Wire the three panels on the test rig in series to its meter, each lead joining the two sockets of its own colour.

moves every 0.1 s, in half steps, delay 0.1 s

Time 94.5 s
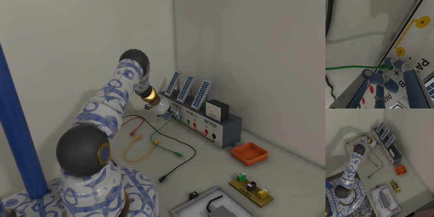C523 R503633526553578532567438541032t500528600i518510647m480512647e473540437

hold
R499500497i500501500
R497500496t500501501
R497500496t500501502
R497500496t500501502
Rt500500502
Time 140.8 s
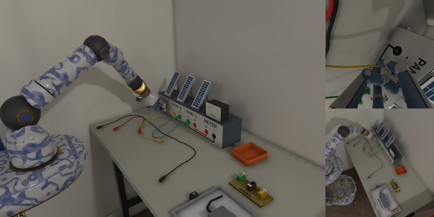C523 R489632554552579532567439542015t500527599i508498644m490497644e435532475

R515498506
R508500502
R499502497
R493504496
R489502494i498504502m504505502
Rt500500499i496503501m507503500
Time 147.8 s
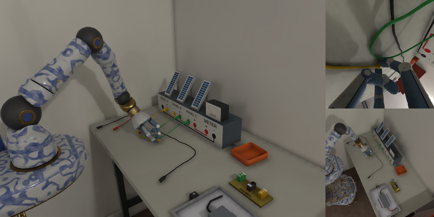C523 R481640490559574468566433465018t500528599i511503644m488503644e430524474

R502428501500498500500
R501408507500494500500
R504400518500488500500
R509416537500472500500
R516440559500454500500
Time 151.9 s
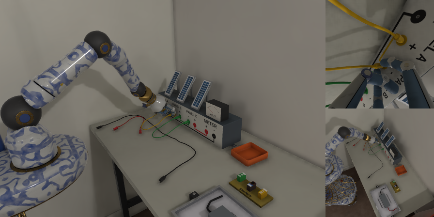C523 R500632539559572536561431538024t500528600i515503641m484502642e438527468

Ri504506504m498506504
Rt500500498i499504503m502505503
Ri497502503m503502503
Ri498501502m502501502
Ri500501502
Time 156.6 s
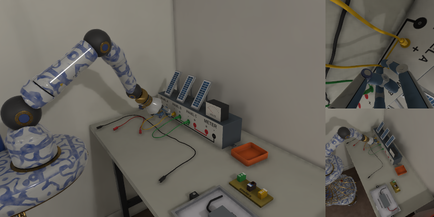C523 R495633536559572537562431538018t500528601i509506648m491505647e439526466

Rt500500498i490498494
Ri505506499m496508499
hold
Ri506505499m496507499
Ri508504500m491507501
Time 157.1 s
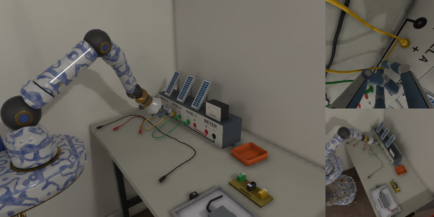C523 R495633536559572537562431538022t500528600i510509645m487509645e439526466

R500500500t500500501i507502502m489504503
Ri505500502m496498502
Rt500500502m501496501
Rt500500502i500498500
hold
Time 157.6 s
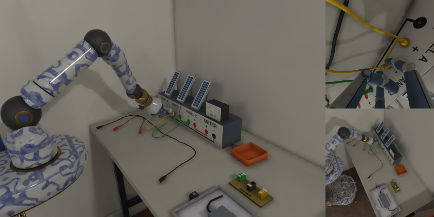C523 R495633536559572537561431538034t500528601i518512647m479513648e439526465

Rm502499499
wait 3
R499498497
hold
R498498499
R498498499
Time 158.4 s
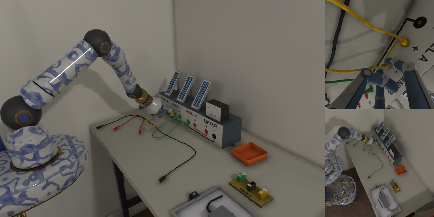C523 R495633535559572537561431538031t500528602i518511647m482511647e439525465

hold
hold
hold
Ri494496501m506496501
hold
Ri494496500m506496500
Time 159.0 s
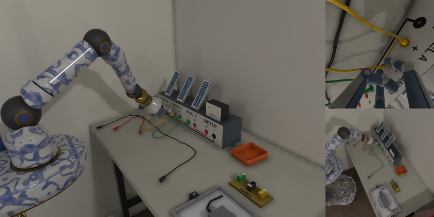C523 R495633535559572537561431538028t500528602i516509647m484510647e439525465

Ri492495499m508495499
hold
hold
Ri495498498m505497498
Ri493498497m507497497
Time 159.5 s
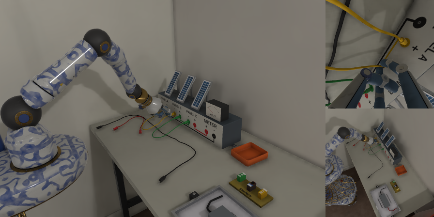C523 R495633535559572537561431538017t500528602i510504648m490505648e439525465

Rt500500499i491498496m510497496
Rt500500498i489497495m512496495
Ri487497494m513496494
Ri485497492m515497492
hold
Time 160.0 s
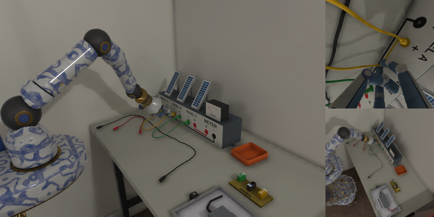C523 R495633535559572537561431538016t500528600i509504648m491504648e439525465

R505500503
R511500508
R517498511t500500502i497502499m502502499
R521496511i496506500m503506500
R524496511i494511501m504511501
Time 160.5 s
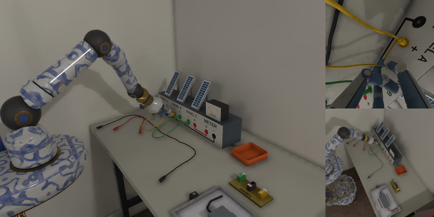C523 R496633537559572537562431538015t500528601i509498645m491497645e439526466

R526496512t500500498i496512502m503512502
R526496512i498513504m501513504
R526498510i500514505m500514505
R525498509
hold
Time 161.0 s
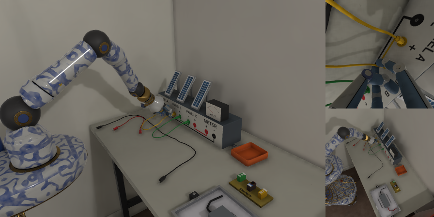C523 R498632538558572536562431538017t500528600i508495645m489495645e439527467

Rt500500501i500514503m504512502
Ri504516503m503512502
Rm502513502
R517502507t500500502i505517505m500514504
R512502507i508518506m498515505
R505504503t500500498i506517506
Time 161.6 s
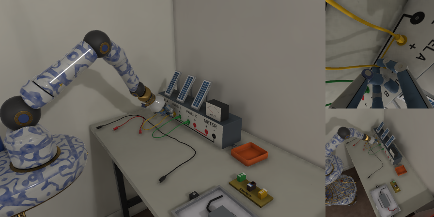C523 R498632538558573536562431538017t500528602i509496644m490495645e439527467

R498506499
R493506496i496507503m504509502
R488506493i490505500m506511501
R491504495t500500501i490498499m508510500
R496502498i490494496m510508498
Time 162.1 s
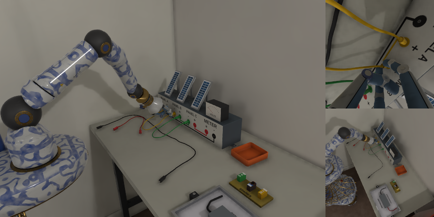C523 R496633536559572537561431538021t500528599i511511650m490506648e439526466

Rm513505495
Rt500500501i490492495m514502493
Rt500500502i507500499m504507497
Ri510498500m498510499
Ri511496499m497511499
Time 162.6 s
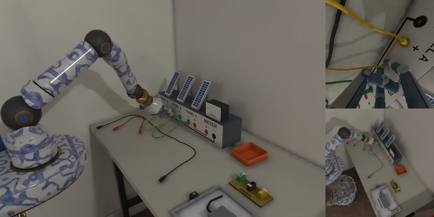C523 R496634536559572537561431537023t500528601i514511650m491508647e439526465

Ri509499499m493510502
Ri504503499m489509504
Ri498503498m490501504
Ri495501497m495495502
Rm501493498
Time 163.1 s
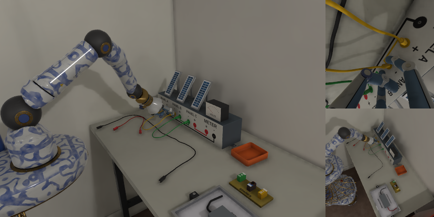C523 R496633536559572537561431538037t500528602i522511649m479517651e439526465

hold
hold
Rm501499498
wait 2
R495488497e490488501
R486478492e483476498
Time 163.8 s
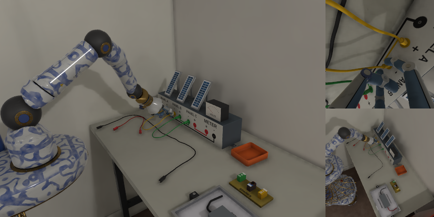C523 R496633536559572537561431538031t500528602i518510646m482511647e439526465

R471470482
R460472473498504499500
R453482474497516501500
R452494479499532502500
R457500483499550502500
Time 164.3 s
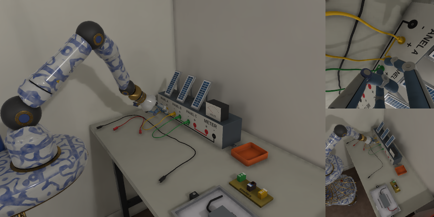C523 R487627531561572533563431535031t500528602i518510646m482511647e434518464

R460502485498562504500
R458502489497570505500
R461502488498572504500
R463504489498572504500
R465502490498572504500
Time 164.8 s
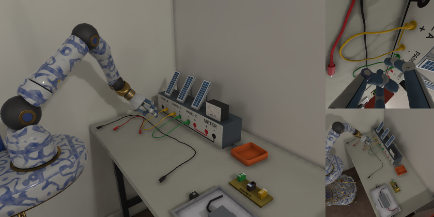C523 R478627526568573497573432496031t500528602i518510646m482511647e426521474

R466502488497572505500
R468502487500572504500
R470500488501572503500e507554529
R471500486501572503500
R475500484500570504500
